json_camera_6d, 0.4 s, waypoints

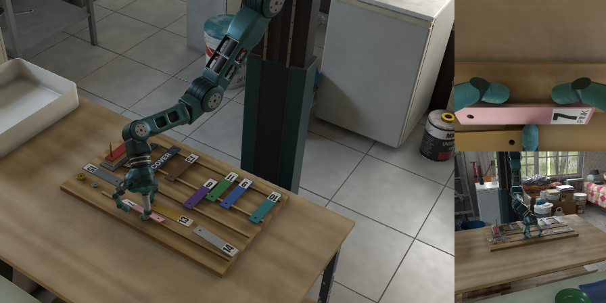R -265 181 1807, -15 86 48, -45 -49 74, 51, tips 0 -34 139, 29 17 138, -29 17 138. Base. Camera 1326, 3 -77 -64
{"arm": {"position": [-0.265, 0.181, 1.807], "rotation": [-0.878, 0.106, -0.466, -0.454, -0.491, 0.743], "gripper": 0.051, "thumb": [0.000, -0.034, 0.139], "index": [0.029, 0.017, 0.138], "middle": [-0.029, 0.017, 0.138]}, "base": [0.000, 0.000, 0.000]}

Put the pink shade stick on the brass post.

{"arm": {"position": [-0.263, 0.183, 1.808], "rotation": [-0.878, 0.106, -0.466, -0.454, -0.490, 0.744], "gripper": 0.040, "thumb": [0.000, -0.029, 0.137], "index": [0.024, 0.014, 0.137], "middle": [-0.024, 0.014, 0.137]}, "base": [0.000, 0.000, 0.000]}
